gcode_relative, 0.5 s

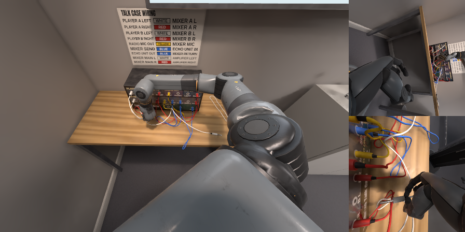R 570 -153 897, 63 25 -74, -73 -15 -67, 0, tips 15 37 108, 24 51 109, 6 45 63, -14 43 56. L 84 144 738, 21 -96 20, -87 -9 49, 12, tips 17 -26 108, 26 -66 109, 6 -44 75, -13 -40 67. Base. Head -35 52. Camera 111 -43 1445, 50 -36 -79, -58 -82 0

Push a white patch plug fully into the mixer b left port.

T1 G91 G1 X16.4 Y-10.8 Z16.6 A3.3 B3.3 C-3.8 S0.0
T2 G91 G1 X0.0 Y0.0 Z0.0 A0.0 B0.0 C0.0 S12.4
